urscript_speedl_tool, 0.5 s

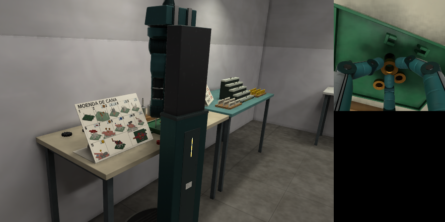R 47 514 1624, 1 100 0, -74 1 -67, 22, tips 0 -19 151, 17 10 151, -17 10 151. Base. Camera 576, 1 27 96, 100 -4 0

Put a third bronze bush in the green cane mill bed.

speedl(in_tool([0.002, -0.001, 0.046, 0.00, 0.00, 0.00]), a=5)
rq_move(242)
set_thumb([0.000, 0.000, 0.000])
set_index([0.000, 0.000, 0.000])
set_middle([0.000, 0.000, 0.000])
set_base([0.000, 0.000, 0.000])
